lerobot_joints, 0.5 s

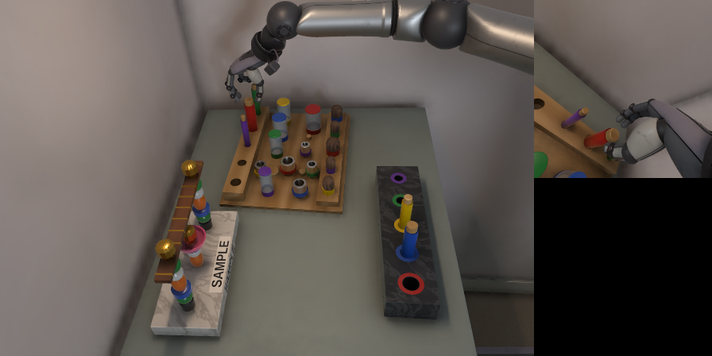R joints 86 56 98 53 -105 -56 17, 638 -436 123, 0 -1 -100, 96 -29 0, 35, tips 13 16 104, 20 63 105, 6 63 105, -8 34 55. Torso joints 731. Base. Camera 498 424 687, 10 -72 -68, -99 -5 -10
{"j1.pos": 85.6, "j2.pos": 55.8, "j3.pos": 97.7, "j4.pos": 53.2, "j5.pos": -105.3, "j6.pos": -56.1, "j7.pos": 17.2, "grip.pos": 43, "thumb_x.pos": 12.8, "thumb_y.pos": 15.8, "thumb_z.pos": 104.5, "index_x.pos": 20.2, "index_y.pos": 62.6, "index_z.pos": 105.3, "middle_x.pos": 5.6, "middle_y.pos": 63.5, "middle_z.pos": 105.2, "ring_x.pos": -8.2, "ring_y.pos": 33.8, "ring_z.pos": 55.3, "t1.pos": 730.8, "forward.pos": 0.0, "left.pos": 0.0, "turn_left.pos": 0.0}

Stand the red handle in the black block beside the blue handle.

{"j1.pos": 83.0, "j2.pos": 55.4, "j3.pos": 96.3, "j4.pos": 52.4, "j5.pos": -104.5, "j6.pos": -52.3, "j7.pos": 17.6, "grip.pos": 27, "thumb_x.pos": 12.8, "thumb_y.pos": 23.3, "thumb_z.pos": 104.5, "index_x.pos": 20.2, "index_y.pos": 55.8, "index_z.pos": 105.3, "middle_x.pos": 5.6, "middle_y.pos": 56.6, "middle_z.pos": 105.2, "ring_x.pos": -8.3, "ring_y.pos": 33.9, "ring_z.pos": 54.7, "t1.pos": 730.9, "forward.pos": 0.0, "left.pos": 0.0, "turn_left.pos": 0.0}
